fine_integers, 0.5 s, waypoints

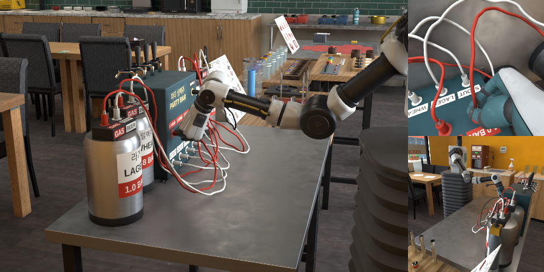R 621 -473 147, 56 -70 -44, 8 58 -81, 0, tips 16 41 124, 17 51 125, 6 45 63, -10 42 57, -22 41 51. Base. Camera 387 1082 630, 11 -95 -30, -99 -11 0
62083,-47272,14714,-2684,22549,-12030,0,1634,4071,12408,1669,5070,12482,644,4458,6332,-989,4173,5652,-2177,4086,5139,0,0,0

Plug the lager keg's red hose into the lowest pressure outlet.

63223,-47403,15251,-2662,22423,-11998,19,1702,5785,11751,1979,3543,11834,644,4502,6275,-996,4210,5580,-2130,4068,5155,27,-10,0
